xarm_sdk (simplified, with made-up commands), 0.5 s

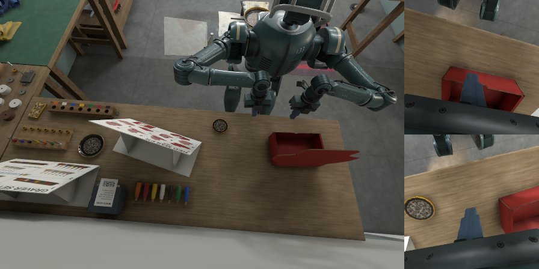R 339 -95 136, 14 14 -98, -1 99 14, 0. L 341 93 136, 14 -6 -99, 0 100 -6, 0. Base. Camera 777 -342 906, -38 0 -93, -6 100 2
right.set_servo_cartesian([339.0, -94.7, 136.1, 171.7, 8.0, 179.4])
right.set_gripper_position(0)
left.set_servo_cartesian([340.9, 93.3, 135.6, -176.6, 8.2, -179.6])
left.set_gripper_position(0)
base.move(0.0, 0.0, 0.0)

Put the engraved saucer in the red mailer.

right.set_servo_cartesian([339.0, -95.0, 136.0, 171.6, 8.0, 179.4])
left.set_servo_cartesian([340.7, 93.1, 135.7, -176.6, 8.2, -179.6])
base.move(-4.4, -66.6, 0.4)
